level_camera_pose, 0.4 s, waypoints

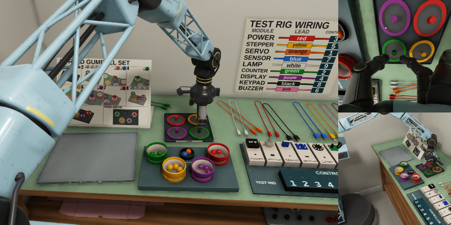R 136 607 876, 0 100 0, 1 0 100, 27, tips 0 -26 176, 30 123 159, 0 24 178, -30 123 159. Camera 679, 1 54 84, 100 -1 0
R534652469500600500501500600027t500500500i500500500m500500500r500500500

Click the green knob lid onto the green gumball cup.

R534656469500600500501500600025i500502498m500499500r500502498
